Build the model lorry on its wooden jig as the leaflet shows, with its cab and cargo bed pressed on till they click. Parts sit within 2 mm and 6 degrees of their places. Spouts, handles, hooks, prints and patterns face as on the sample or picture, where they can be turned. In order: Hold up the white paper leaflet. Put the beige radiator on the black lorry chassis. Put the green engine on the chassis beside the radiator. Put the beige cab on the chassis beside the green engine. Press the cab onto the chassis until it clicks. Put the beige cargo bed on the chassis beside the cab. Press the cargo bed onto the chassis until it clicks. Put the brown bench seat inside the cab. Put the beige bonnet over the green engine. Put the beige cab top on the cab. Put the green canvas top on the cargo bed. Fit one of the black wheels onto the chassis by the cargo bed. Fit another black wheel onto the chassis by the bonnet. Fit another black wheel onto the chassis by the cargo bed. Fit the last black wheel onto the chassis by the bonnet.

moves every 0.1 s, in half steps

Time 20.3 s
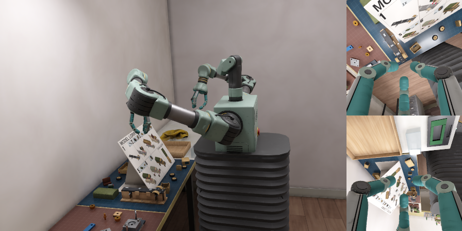C513 R528596728469589466563493423036t500474646i523513646m477513646e611571745 L460592596500600500528500596025t500521647i518490647m482489646e473545528

R449514449508422538500e426586532
R440508444511420538500e405580528
R429502438510422537500e388566526 Le499500504
R415496430507426531500e368556524
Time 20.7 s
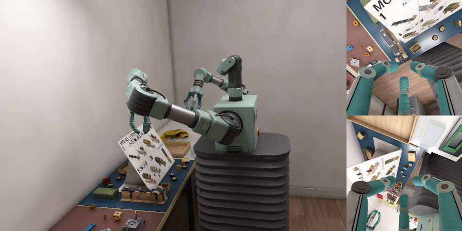C513 R519598720468584456589511456036t500474646i523513646m477513646e599583749 L460592596500600500528500596025t500521647i518490647m482489646e473545528

R399490424502434524500e345538516
R386488420498446514500e330522505
R380488414496460502500e323504492
R376488410494472492500e321488480
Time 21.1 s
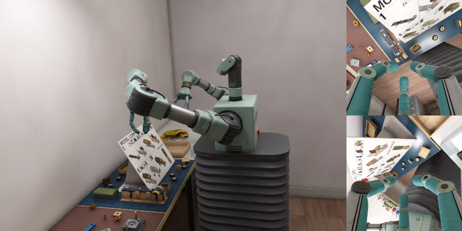C513 R505597710474581447597521484036t500474646i523513646m477513646e574588751 L459592596500600500528500596025t500521647i518490647m482489646e473545528

R377490406495482482500e324476465 Le499502504
R383490403499488477500e333464452
R390490398505492474500e337454440
R398490398511496474500e347446429
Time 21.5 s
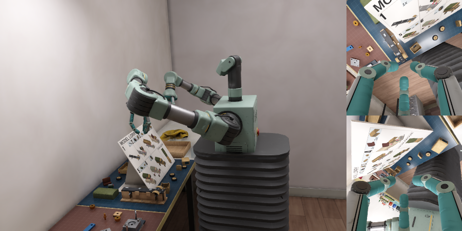C513 R483596694490582444600509496036t500474646i523513646m477513646e547583745 L459592596500600500528500596025t500521647i518490647m482489646e473545528

R405490397515498476500e362436422
R415488398519502477500e374430414
R422488402525504479500e384430407
R432486406528506482500e397426402
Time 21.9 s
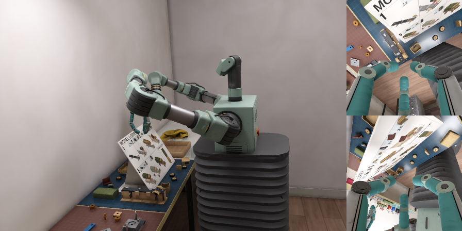C513 R469595678502587451600495496036t500474646i523513646m477513646e526573732 L459592596500600500528500596025t500521647i518490647m482489646e473545528

R440484413531506485500e411426399
R447484419531508488500e421426398
R454482426531510491500e433428399
R461482433531510493500e445432401
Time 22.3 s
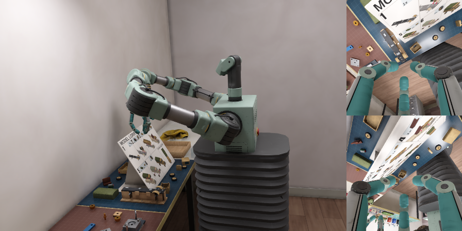C513 R460593666508594466599488491036t500474646i523513646m477513646e514561717 L459592596500600500528500596025t500521647i518490647m482489646e473545528

R466480440531512496500e455440405
R470480447531512499500e463444408
R473480455530512501500e469448413
R476480461526510502500e477454420
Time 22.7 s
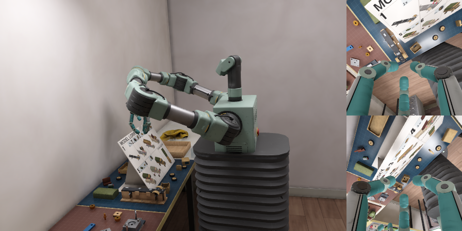C513 R454591657508598482598488483036t500474646i523513646m477513646e508552703 L459592596500600500528500596025t500521647i518490647m482489646e473545528

R482480467523510502500
R486482471521508504500
R489484476518508504500
R492486482516506504500
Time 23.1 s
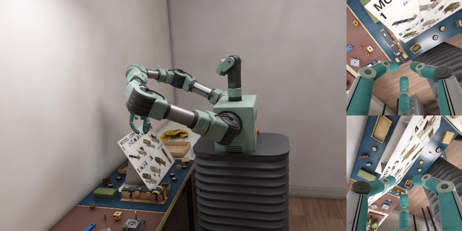C513 R451588653507600493597492477036t500474646i523513646m477513646e505546693 L459592596500600500528500596025t500521647i518490647m482489646e473545528

R495488487511506503500
R497492492
R498494496504502501500
hold
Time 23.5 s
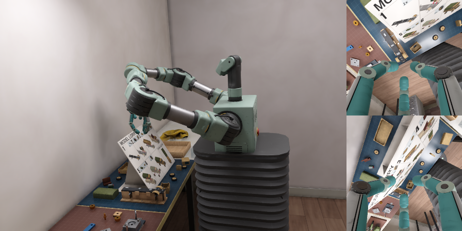C513 R450587651506600498596494474036t500474646i523513646m477513646e505544689 L459592596500600500528500596025t500521647i518490647m482489646e473545528

hold
R504498501
hold
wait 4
R504498504
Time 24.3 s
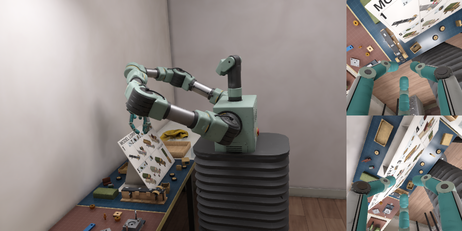C513 R449587651505600499597495474036t500474646i523513646m477513646e505544688 L459592596500600500528500596025t500521647i518490647m482489646e473545528

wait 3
R504498501
hold
hold
R494514503498500496500 L507502484
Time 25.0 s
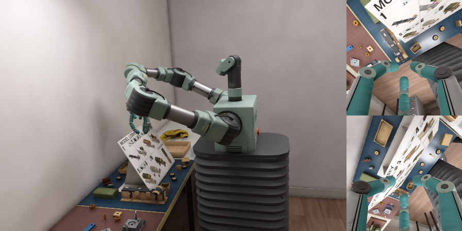C513 R450587651505600499596495474036t500474646i523513646m477513646e505544689 L459592596500600500528500596025t500521647i518490647m482489646e473545528

R483532506495500490500 L510506466
R468554508495500482500 L514514442
R458570510494500475500 L515518426
R458580510492500473500 L517524417500498500500
